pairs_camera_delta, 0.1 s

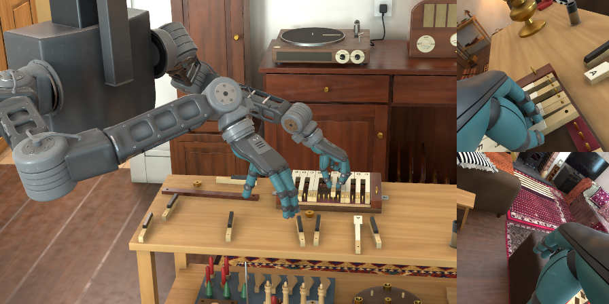R 82 95 1495, 4 92 39, 76 22 -60, 96, tips 15 -12 123, 21 106 124, 4 106 125, -13 107 122. L 309 92 2220, 5 96 29, -99 1 14, 8, tips 15 -35 125, 23 -57 126, 6 -58 125, -10 -43 56. Base. Camera 1019, -4 -92 -39

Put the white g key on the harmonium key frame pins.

R: position x=+0 y=+0 z=+0 | L: position x=+0 y=+0 z=+1 rotation rx=-1.2 ry=+0.0 rz=-0.1 grip=-8 thumb thumb_x=+1 thumb_y=-4 thumb_z=-1 index index_x=+0 index_y=+3 index_z=-1 middle middle_x=+0 middle_y=+2 middle_z=-1 ring ring_x=+0 ring_y=+0 ring_z=+0 | base forward=+0 left=+0 turn_left=+0.0
